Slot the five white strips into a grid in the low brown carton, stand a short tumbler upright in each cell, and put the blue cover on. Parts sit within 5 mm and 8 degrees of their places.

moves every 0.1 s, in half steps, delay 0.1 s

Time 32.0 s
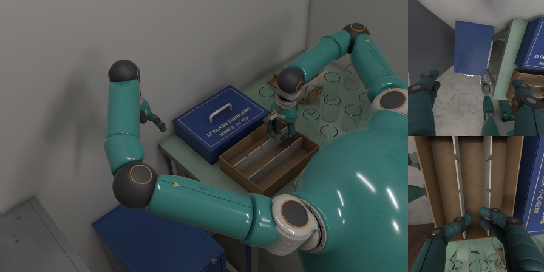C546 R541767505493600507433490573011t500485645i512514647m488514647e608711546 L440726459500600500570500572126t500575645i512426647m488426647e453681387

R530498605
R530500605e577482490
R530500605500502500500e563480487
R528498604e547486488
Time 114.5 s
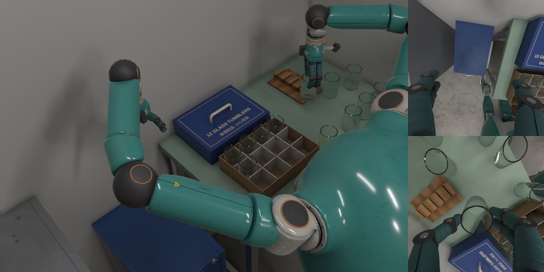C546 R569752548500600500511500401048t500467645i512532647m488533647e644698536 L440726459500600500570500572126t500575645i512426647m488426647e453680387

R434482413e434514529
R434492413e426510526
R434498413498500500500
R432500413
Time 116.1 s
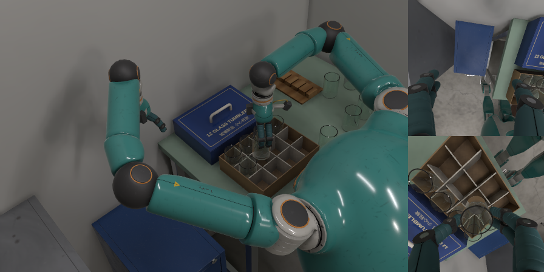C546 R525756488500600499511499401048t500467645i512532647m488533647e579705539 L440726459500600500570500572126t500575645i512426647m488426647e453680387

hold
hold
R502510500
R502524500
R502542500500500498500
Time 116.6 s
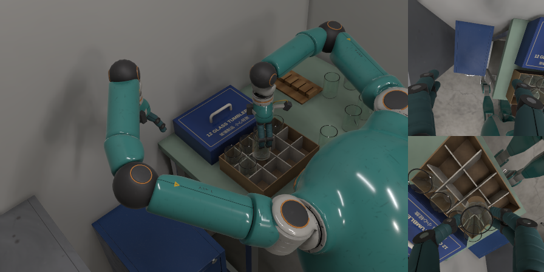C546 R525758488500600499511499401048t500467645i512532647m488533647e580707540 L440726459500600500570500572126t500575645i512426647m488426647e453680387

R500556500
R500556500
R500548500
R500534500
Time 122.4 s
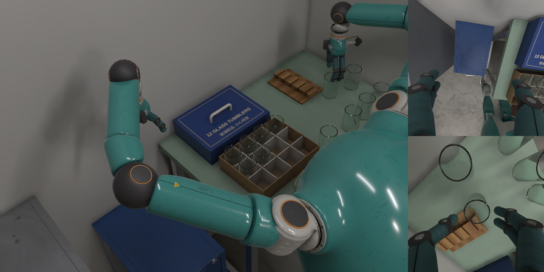C546 R596769575500600500511500401065t500459645i512540647m488540647e653696530 L440726459500600500570500572126t500575645i512426647m488426647e453681387

R502536500
R500524500
R500512500
hold
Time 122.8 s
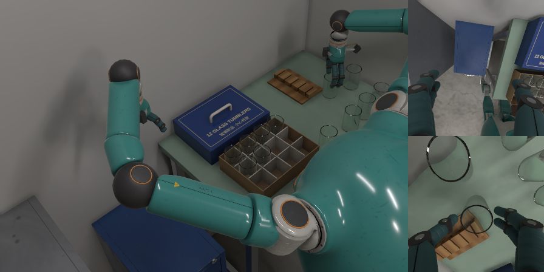C546 R596775575500600500511500401065t500459645i512540647m488540647e653697530 L440726459500600500570500572126t500575645i512426647m488426647e453681387

hold
Rt500504500i500496500m500496500
Rt500512500i500488500m500488500
Rt500512500i500488500m500488500
Rt500503500i500497500m500497500
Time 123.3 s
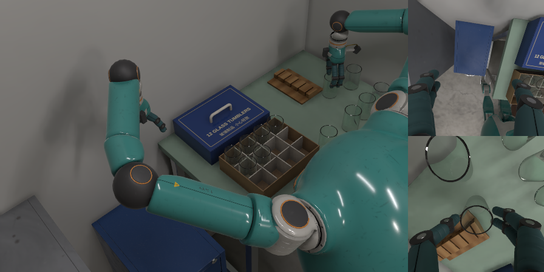C546 R596775575500600500511500401053t500465646i512534647m488535647e653697530 L440726459500600500570500572126t500575645i512426647m488426647e453681387

Rt500506499i500497499m500496499
Rt500510497i500494498m500493498
Rt500511497i500493498m500492498
Rt500512497i500491498m500490498
Rt500511498
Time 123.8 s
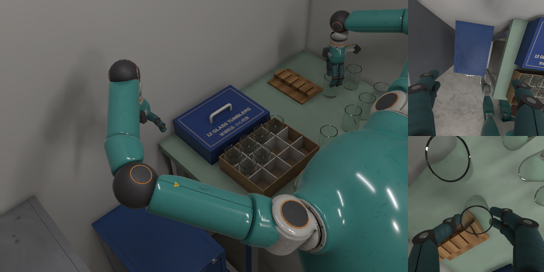C546 R596775575500600500511500401048t500467645i512532646m488533647e653697530 L440726459500600500570500572126t500575645i512426647m488426647e453681387

hold
Ri500491499
R500496500
R500486500
R498472500
R494448494
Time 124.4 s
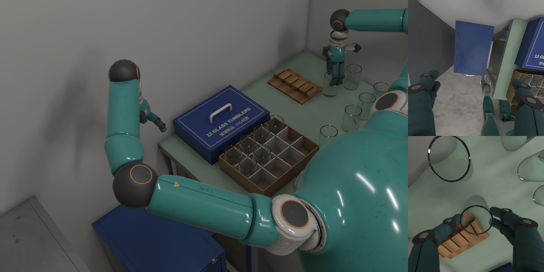C546 R596773575500600500511500401048t500467645i512532647m488533647e653697530 L440726459500600500570500572126t500575645i512426647m488426647e453681387

R491428485
R476420468
R462424451
R449438436498500500500
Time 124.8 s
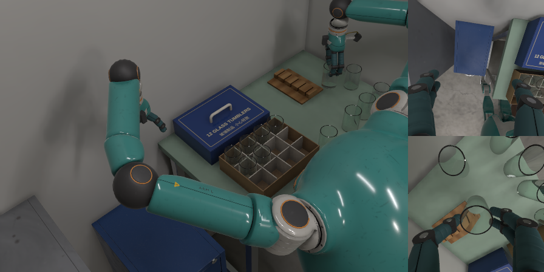C546 R591755568500600501511501401048t500467645i512532647m488533647e654694528 L440726459500600500570500572126t500575645i512426647m488426647e453681387

R442456425
R438474419
R436486417e470502520
R434494417498500500500e460506527
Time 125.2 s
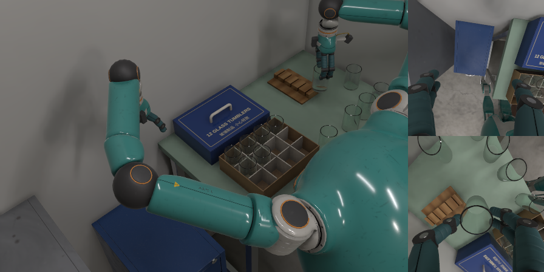C546 R579749553500600500511500401048t500467645i512532647m488533647e651694531 L440726459500600500570500572126t500575645i512426647m488426647e453681387

R432496417
R434502417
R434500417498500500500
R434500417
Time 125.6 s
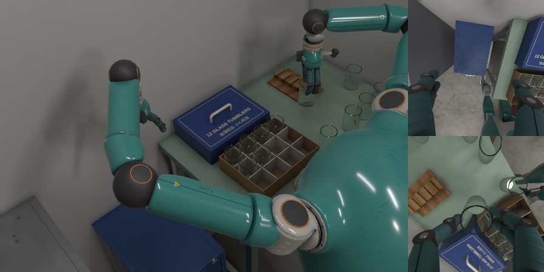C546 R564748534500600500511500401048t500467645i512532647m488533647e641697537 L440726459500600500570500572126t500575645i512426647m488426647e453680387

R434500417e416512528
R434500417e406506523
R434498419498500500500
R436500421
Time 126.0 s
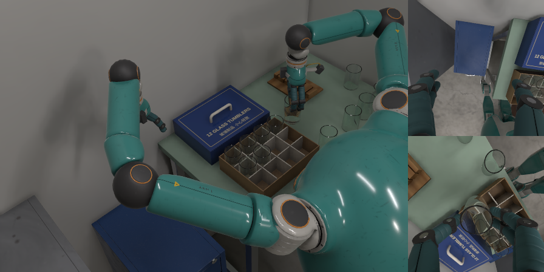C546 R550749515500600500511500401048t500467645i512532647m488533647e621700543 L440726459500600500570500572126t500575645i512426647m488426647e453680387

R440504425
R452520440
R469532460
R485534481
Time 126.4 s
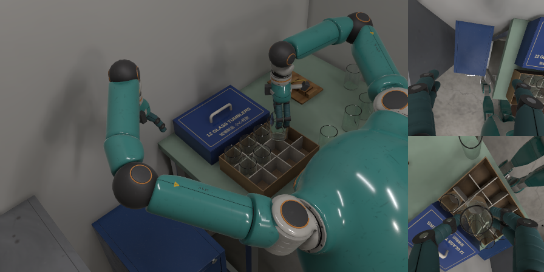C546 R538751501500600499511499401048t500467645i512532647m488533647e600703544 L440726458500600500570500572126t500575645i512426647m488426647e453680387

R494528494
R498516498
hold
hold
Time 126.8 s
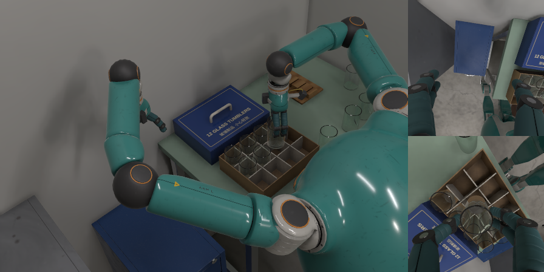C546 R537756499500600499511499401048t500467645i512532647m488533647e596706544 L440726459500600500570500572126t500575645i512426647m488426647e453680387

hold
R502510500
R504524500502500500500
R502542500e502514502
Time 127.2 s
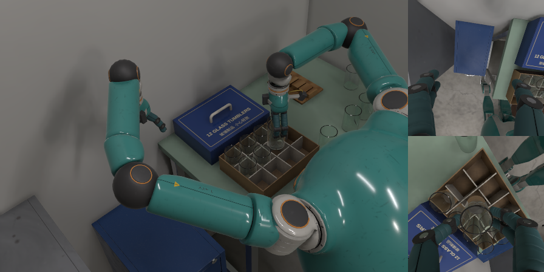C546 R537758499500600499511499401048t500467645i512532647m488533647e596706544 L440726459500600500570500572126t500575645i512426647m488426647e453680387

R500554500
R500556500
R500548500
R500534500
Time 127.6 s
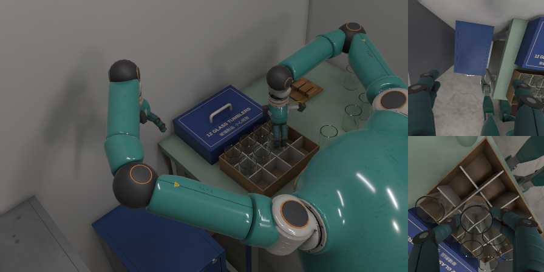C546 R537771499500600500511500401048t500467645i512532647m488533647e596713545 L440726459500600500570500572126t500575645i512426647m488426647e453681387

R500520500
R500510500
hold
hold
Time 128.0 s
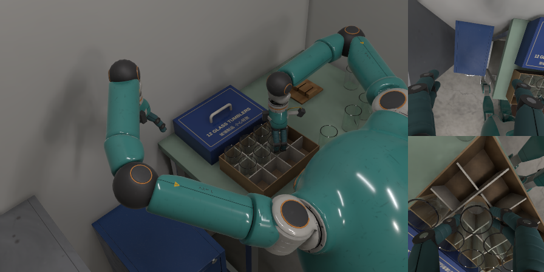C546 R537774499500600500511500401050t500466646i512533647m488534647e596715545 L440726459500600500570500572126t500575645i512426647m488426647e453680387

R500500500t500509498i500494499m500493499
Rt500503500i500498500m500498500
Rt500499500i500501500m500501500
Rt500498500i500502500m500502500
Rt500497500i500503500m500503500
Rt500496500i500504500m500504500
Rt500495500i500505500m500505500
Rm500503500
hold
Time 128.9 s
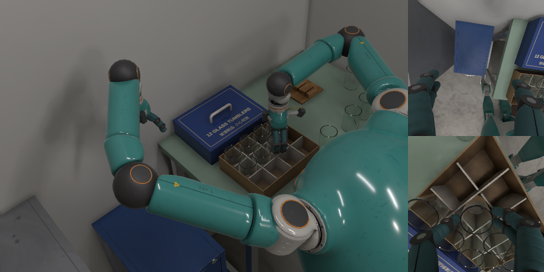C546 R537774499500600500511500401061t500461645i512538647m488538647e596715545 L440726459500600500570500572126t500575645i512426647m488426647e453681387

Ri500501500
R500498500
R500490500
R502478500t500498500i500502500m500502500
R502470500
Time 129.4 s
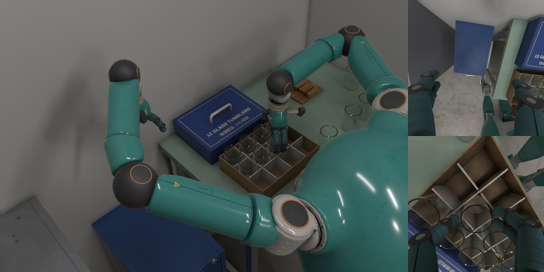C546 R537772499500600500511500401061t500460645i512539647m488539647e596714545 L440726459500600500570500572126t500575645i512426647m488426647e453681387

R506470502
R523476512
R545484519
R568490529
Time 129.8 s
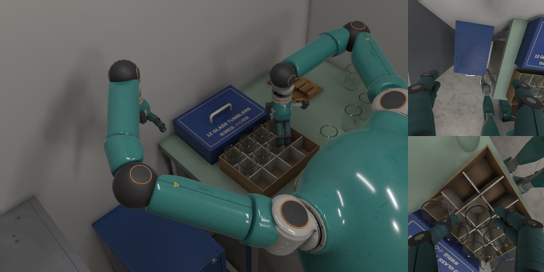C546 R541766501500600500511500401065t500459645i512540647m488540647e600711545 L440726459500600500570500572126t500575645i512426647m488426647e453681387

R583494536
R591496541e622468483
R593498541e629462470
R593500541e630458456
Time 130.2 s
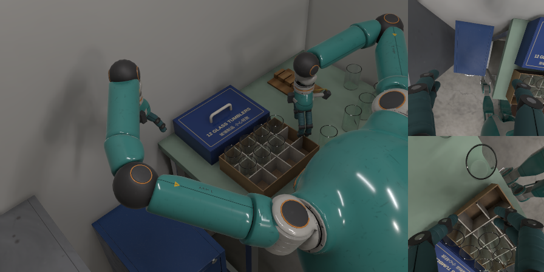C546 R559765509500600500511500401065t500458645i512540647m488540647e623705544 L440726459500600500570500572126t500575645i512426647m488426647e453681387

R591500539
R578500534
R562498529
R554500524
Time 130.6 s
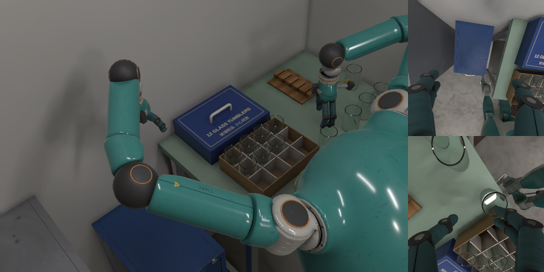C546 R579765518500600499511500401065t500458645i512540647m488540647e652694530 L440726459500600500570500572126t500575645i512426647m488426647e453681387

R564500529e558440428
R581500536e558418404
R591500543502500500500e550416394
R579498536e537448415
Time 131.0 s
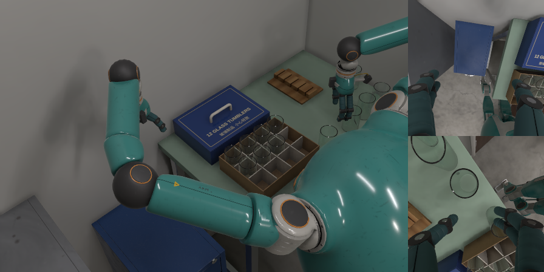C546 R594765525500600500511500401065t500458645i512540647m488540647e662684517 L440726459500600500570500572126t500575645i512426647m488426647e453680387

R558498527e526476444
R539500519
R521500510
R508500503
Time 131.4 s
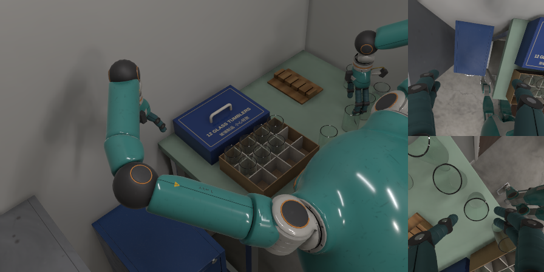C546 R605765530500600500511500401065t500458645i512540647m488540647e668676502 L440726459500600500570500572126t500575645i512426647m488426647e453681387

hold
hold
hold
R498508500
R498520498
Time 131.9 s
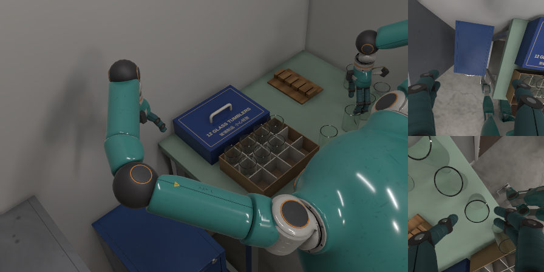C546 R605765530500600500511500401065t500458645i512540647m488540647e668676502 L440726459500600500570500572126t500575645i512426647m488426647e453681387

R498532498
R498538500
R500534500
R500524500
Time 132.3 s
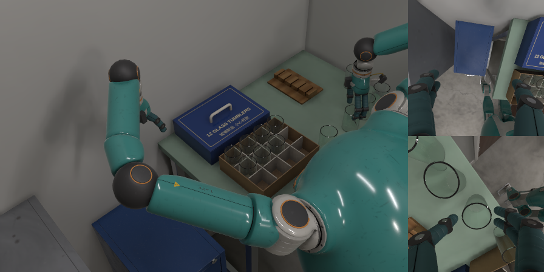C546 R605773530500600500511500401065t500458645i512540647m488540647e666677507 L440726459500600500570500572126t500575645i512426647m488426647e453681387

hold
R500502500
hold
Rt500508500i500492500m500492500
Rt500512500i500488500m500488500
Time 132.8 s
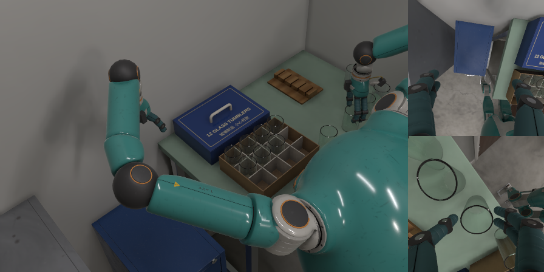C546 R605774530500600500511500401063t500459645i512539647m488539647e666678508 L440726459500600500570500572126t500575645i512426647m488426647e453681387

Rt500508500i500493500m500493500
hold
Rt500506499i500497499m500496499
Rt500510497i500493498m500492498
hold
Rt500512497i500491498m500490498
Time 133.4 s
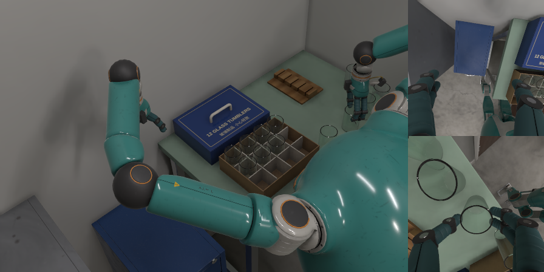C546 R605774530500600500511500401049t500467645i512532647m488533647e666678508 L440726459500600500570500572126t500575645i512426647m488426647e453681387

R500500500t500511498
hold
Ri500492499
R500492500
R500480500
R494458498
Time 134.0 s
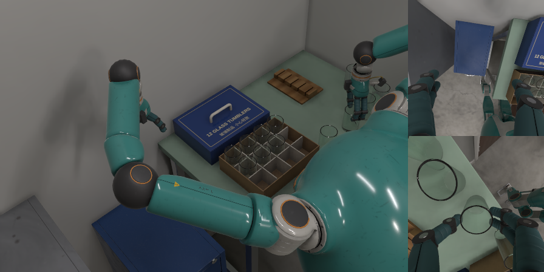C546 R605774530500600500511500401048t500467645i512532646m488533646e666677507 L440726459500600500570500572126t500575645i512426647m488426647e453681387

R486432495
R469420488
R443422480
R420438472
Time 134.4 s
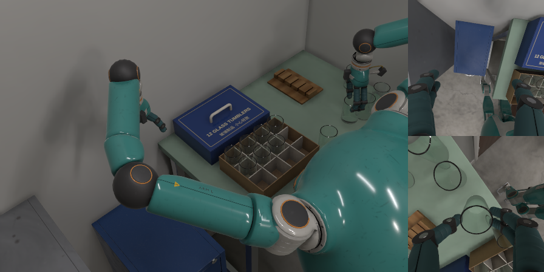C546 R600759528500600500511500401048t500467645i512532646m488533646e667677506 L440726458500600500570500572126t500575645i512426647m488426647e453681387

R406460467498500500500
R400478466
R400490466498500500500e396606628
R398498466e371600610
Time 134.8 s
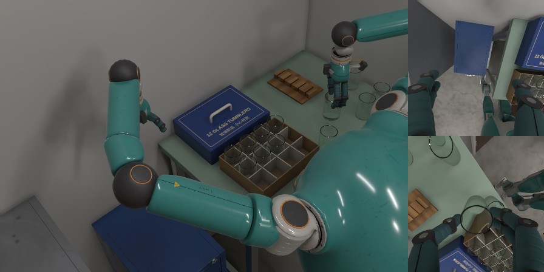C546 R579750520500600500511500401048t500467645i512532646m488533646e650695531 L440726459500600500570500572126t500575645i512426647m488426647e453680387

R394502464
R398508464
R408516467498500500500
R430524475
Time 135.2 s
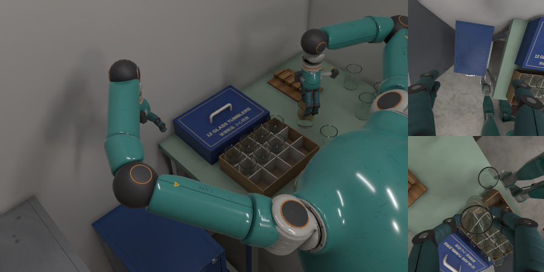C546 R557751513500600499511499401048t500467645i512532646m488533646e620710545 L440726459500600500570500572126t500575645i512426647m488426647e453681387

R459526485
R485520493
R496510498
hold
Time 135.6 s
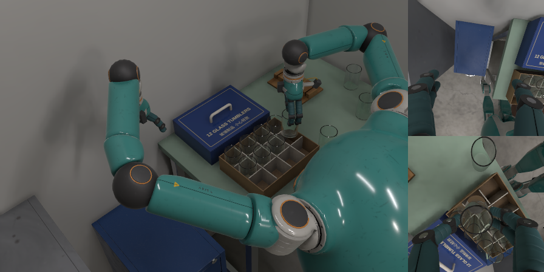C546 R549756510500600499511499401048t500467645i512532646m488533646e613714546 L440726459500600500570500572126t500575645i512426647m488426647e453681387

hold
hold
R502510500
R504524498502500500500
